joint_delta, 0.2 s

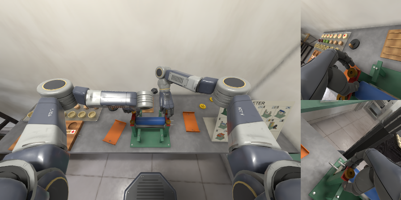R joints 10 87 -99 53 114 -112 -146, 472 -104 1019, 0 0 -100, -98 -18 0, 40, tips 15 19 124, 23 74 125, 7 75 125, -10 40 66, -22 39 59. L joints 18 87 -100 99 57 -106 131, 468 102 1019, 1 1 -100, -64 -77 -1, 41, tips 14 -19 124, 24 -75 126, 6 -74 125, -10 -40 66, -21 -39 59. Torso joints 668. Base. Head 0 48. Camera 114 0 1527, 67 0 -75, 0 -100 0

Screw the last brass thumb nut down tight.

R501499500501500502502501t500500500m500500500r500500500l500500500 L500500499499500501497501t500500500i500501500m500500500r500500500l500500499 B500500500
